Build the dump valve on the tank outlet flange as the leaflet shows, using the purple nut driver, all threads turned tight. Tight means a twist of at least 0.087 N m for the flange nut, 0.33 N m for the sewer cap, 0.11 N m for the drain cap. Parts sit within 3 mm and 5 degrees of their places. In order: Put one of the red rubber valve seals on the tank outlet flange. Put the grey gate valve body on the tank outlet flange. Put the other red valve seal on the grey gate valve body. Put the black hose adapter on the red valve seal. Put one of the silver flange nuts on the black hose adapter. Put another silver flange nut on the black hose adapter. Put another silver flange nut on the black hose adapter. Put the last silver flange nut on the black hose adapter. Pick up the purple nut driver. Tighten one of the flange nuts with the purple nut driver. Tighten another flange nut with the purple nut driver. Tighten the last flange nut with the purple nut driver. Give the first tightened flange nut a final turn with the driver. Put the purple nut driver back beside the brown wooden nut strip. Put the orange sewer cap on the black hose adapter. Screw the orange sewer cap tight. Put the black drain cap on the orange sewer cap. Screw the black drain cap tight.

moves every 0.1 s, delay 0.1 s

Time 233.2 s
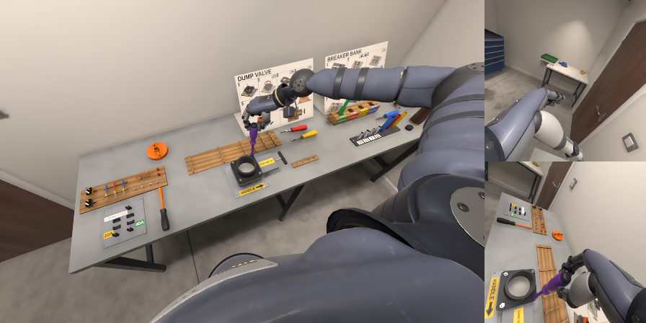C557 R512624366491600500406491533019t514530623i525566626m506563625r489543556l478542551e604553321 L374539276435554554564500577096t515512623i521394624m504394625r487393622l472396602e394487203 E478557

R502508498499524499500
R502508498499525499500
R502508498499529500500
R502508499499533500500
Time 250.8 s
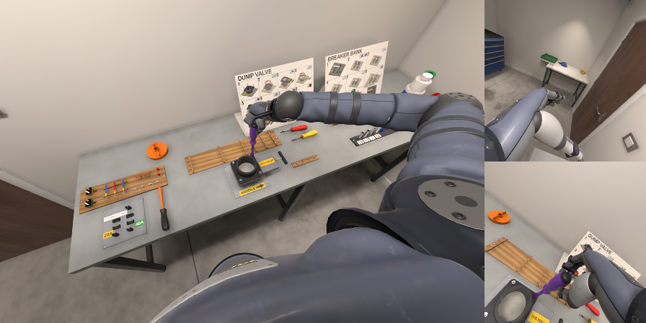C557 R513624365493600506459492591019t513530623i524566625m506563624r489543556l478542551e604568319 L374539276435554554564500577096t515512623i521394624m504394625r487393622l472396602e394487203 E478557

hold
hold
R500506498499511500500
R499506498499523500500
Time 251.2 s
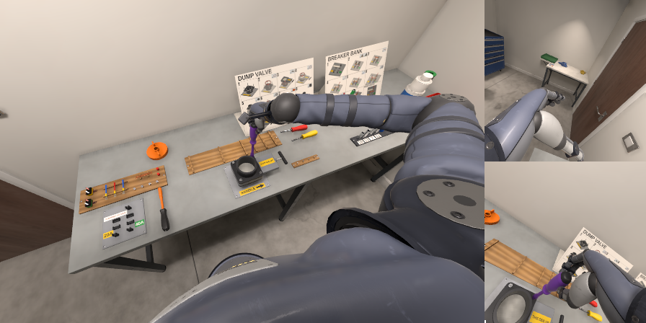C557 R513624365493600508469491595019t513530623i524566625m506563624r489543556l478542551e603569320 L374539276435554554564500577096t515512623i521394624m504394625r487393622l472396602e394487203 E478557

R498506498500528500500e475512514
R498506499500527500500
R499506499500517500500
R500504500500507500500
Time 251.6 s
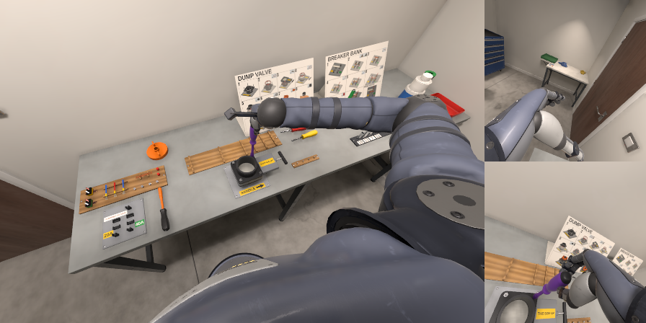C557 R513624364496600509499491600019t513530623i524566625m506563624r489543556l478542551e594573324 L374539276435554554564500577096t515512623i521394624m504394625r487393622l472396602e394487203 E478557

hold
hold
R499502499500511500500
R498502499500523500500
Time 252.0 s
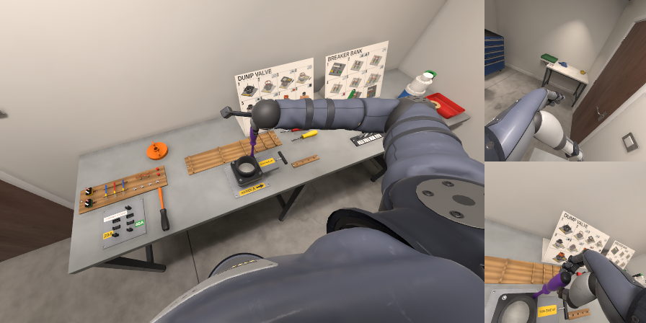C557 R513625364497600509510492599019t514530623i524566625m506563624r489543556l478542551e592574325 L374539276435554554564500577096t515512623i521394624m504394625r487393622l472396602e394487203 E478557

R497502500500528500500
R497502500500527500500
R498502499500517500500
R500502499501507500500
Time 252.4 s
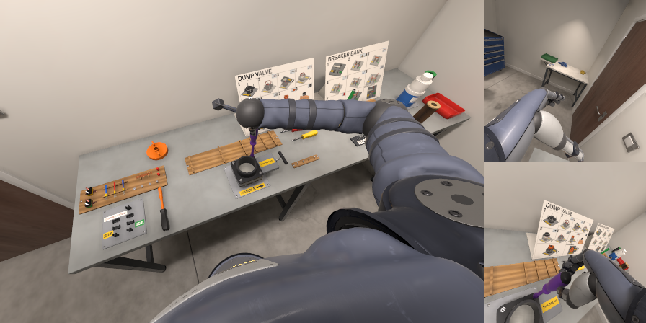C557 R513625364500600509544492590019t513530623i524566625m506563624r489543556l478542551e582580329 L374539276435554554564500577096t515512623i521394624m504394625r487393622l472396602e395487203 E478557

hold
hold
R500500501500496501500e505494500
R499497501500491501500
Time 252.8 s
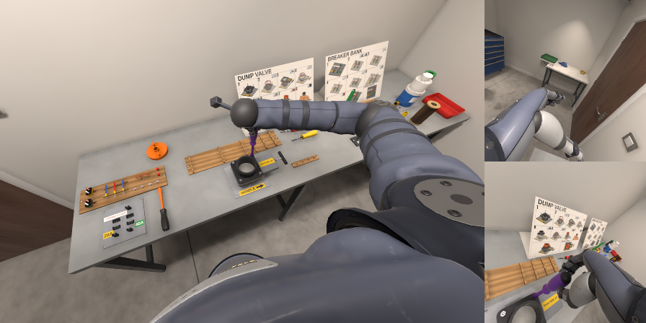C557 R512625364501600509549491587019t513530623i524566625m506563624r489543556l478542551e580581329 L374539276435554554564500577096t515512623i521394624m504394625r487393622l472396602e394487203 E478557

R499495501500489500500
R500493501500486500500t503526491m500490496
R501495501500472501500
R502497501500456501500
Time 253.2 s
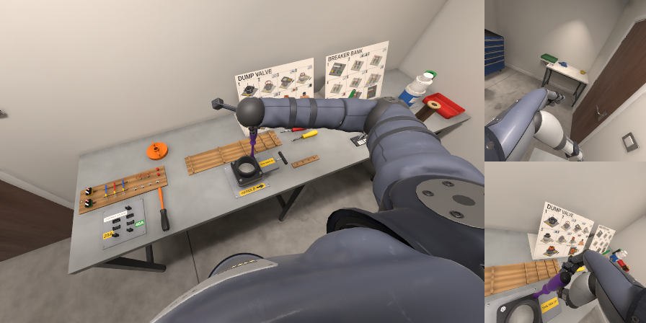C557 R512624364500600509538492592019t514530623i524566625m506562624r489543556l478542551e585577328 L374539276435554554564500577096t515512623i521394624m504394625r487393622l472396602e394487202 E478557

R503499500500447501500e550475475
R502499500500446501500
R501499501501452501500
R500499502501459501500e518480489
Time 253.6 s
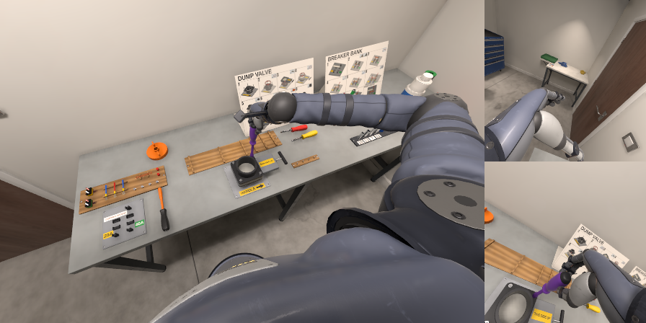C557 R513624364495600505466493594019t513530624i524566625m506563625r489543556l478542551e602568319 L374539276435554554564500577096t515512623i521394624m504394625r487393622l472396602e394487203 E478557

R499499502500463501500
R499498502500466501500
R499499501500468501500
R500499502500469501500
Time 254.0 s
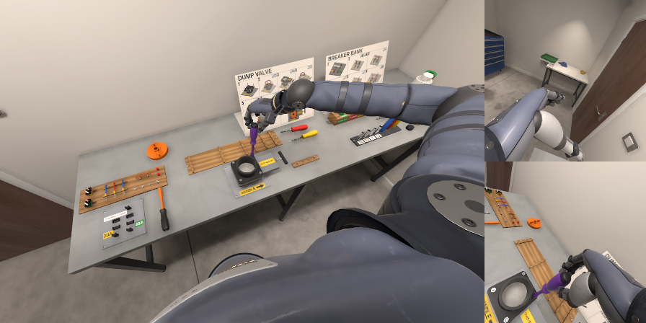C557 R513623364492600502421493561019t513530624i524566625m506563625r489543556l478542551e608561316 L374539276435554554564500577096t515512623i521394624m504394625r487393622l472396602e395487202 E478557

R500499502500468501500
R499499501500465501500
R498499500499464501500e481518512
R497499500500459500500
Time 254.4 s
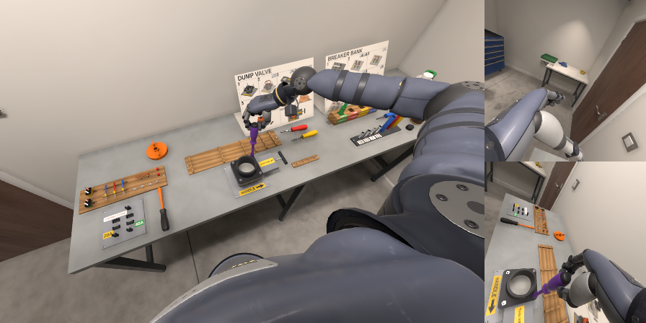C557 R513623365492600499403492525019t513530624i524566625m506563625r489543556l478542551e604562319 L374539276435554554564500577096t515512623i521394624m504394625r487393622l472396602e394487202 E478557

R498500500500452500500
R498502501500459501500
R498507500500479500500
R500509499500494499500
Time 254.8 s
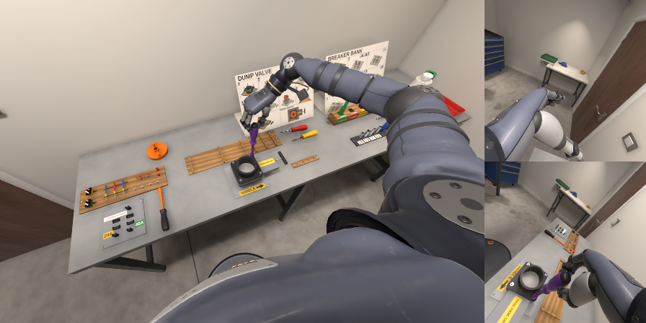C557 R512623365493600493407491464019t513530624i524566625m506563625r489543556l478542551e591570327 L374539276435554554564500577096t515512623i521394624m504394625r487393622l472396602e394487202 E478557

hold
hold
hold
Rt503525490
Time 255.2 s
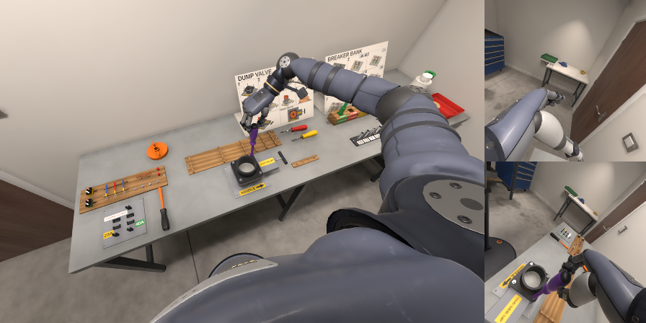C557 R512624366494600493412491454019t513530624i524566625m506563625r489543556l478542551e589570329 L374539276435554554564500577096t515512623i521394624m504394625r487393622l472396602e394487203 E478557

R501507501500507499500
R501507500500518499500
R503507499499526499500
R504507499499528499500e524494486
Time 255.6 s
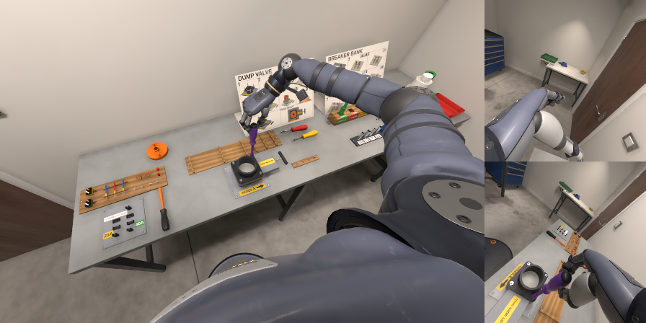C557 R512624365493600494407491464019t511531623i524566625m506564625r489543556l478542551e593570326 L374539276435554554564500577096t515512623i521394624m504394625r487393622l472396602e395487203 E478557

R503507500500523500500t506524491i498485496m499488495
R502507500500512500500
hold
hold
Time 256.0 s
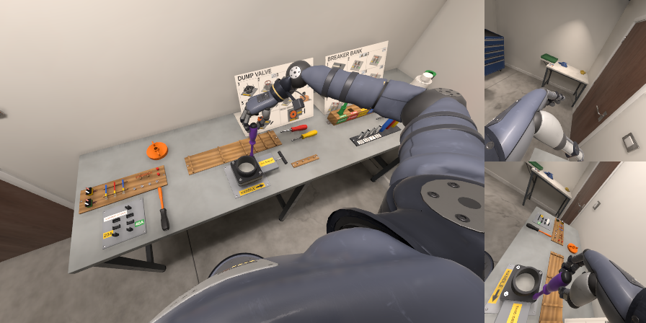C557 R512624366491599496401490493019t511531623i525566625m506564625r489543556l478542551e599568323 L374539276435554554564500577096t515512623i521394624m504394625r487393622l472396602e394487203 E478557

hold
R502507500500513499500
R503506499500524499500
R503506498500518499500
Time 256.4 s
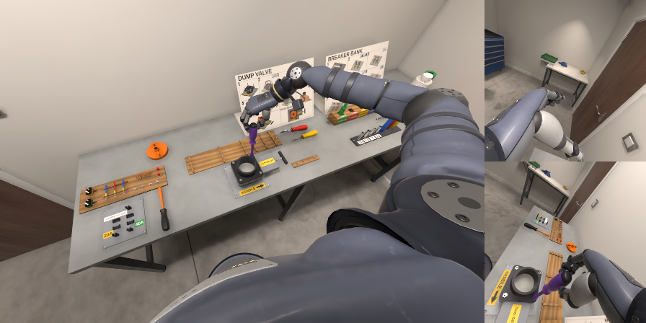C557 R512624366491599496400491500018t511531623i526566625m505564625r489543556l478542551e601567321 L374539276435554554564500577096t515512623i521394624m504394625r487393622l472396602e395487203 E478557

R502506499
R501506501499502500500t507524491i496484495
hold
R501506500
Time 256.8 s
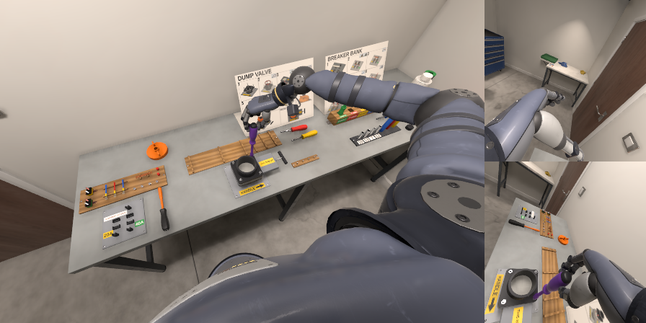C557 R512624366490599498402490516018t511531623i526566625m505564625r489543556l478542551e604566320 L374539276435554554564500577096t515512623i521394624m504394625r487393622l472396602e394487203 E478557

R502506499500502499500
R503507499500513498500
R502507499500523499500
R502506498500518500500
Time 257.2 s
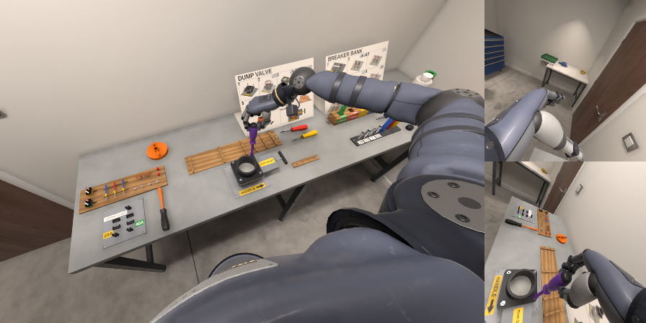C557 R512624366490600498402491519018t512531623i525566625m505563625r489543556l478542551e605565319 L374539276435554554564500577096t515512623i521394624m504394625r487393622l472396602e394487203 E478557

hold
R501507500
hold
R501506500499502499500
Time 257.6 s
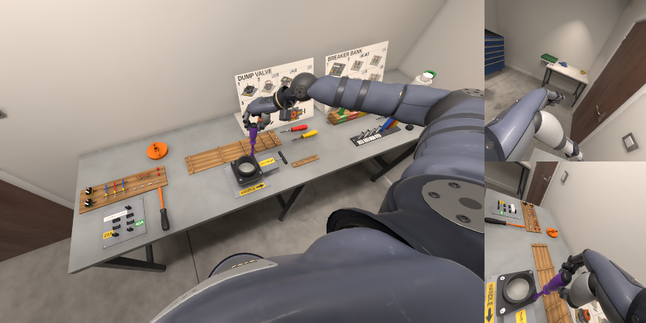C557 R512624365490599500408491538019t512531623i525566625m505563624r489543556l478542551e606564317 L374539276435554554564500577096t515512623i521394624m504394625r487393622l472396602e394487203 E478557

R502507499499513499500t507524491m500488495
R502507498499522499500
R501506498500517500500
R501506499500508500500
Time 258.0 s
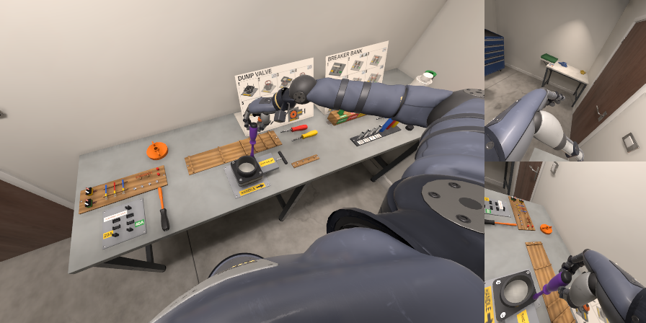C557 R512624365491600501415491553019t512531623i525566625m505563624r489543556l478542551e607564316 L374539276435554554564500577096t515512623i521394624m504394625r487393622l472396602e394487203 E478557

hold
hold
R501507499499512499500
R501507498499523499500
